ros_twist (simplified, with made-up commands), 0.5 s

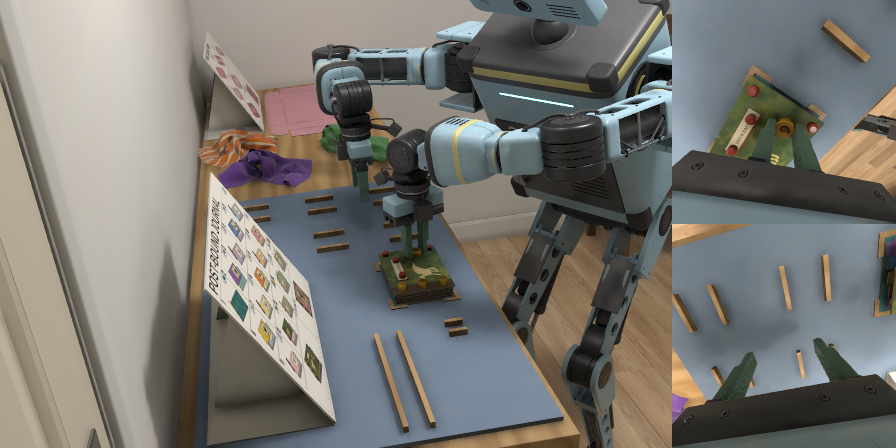R 391 -298 105, 0 0 -100, 57 82 0, 80. L 460 -78 55, 1 0 -100, -97 26 -1, 23. Base. Camera 1410 803 763, -58 -68 -44, -73 68 -9

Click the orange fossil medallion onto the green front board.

right_twist: {linear: {x: 0.000, y: 0.000, z: 0.000}, angular: {x: 0.00, y: 0.00, z: 0.00}}
right_gripper: {position: 0.080}
left_twist: {linear: {x: 0.000, y: 0.000, z: -0.025}, angular: {x: 0.00, y: 0.00, z: 0.00}}
left_gripper: {position: 0.014}
cmd_vel: {linear: {x: 0.000, y: 0.000}, angular: {z: 0.000}}
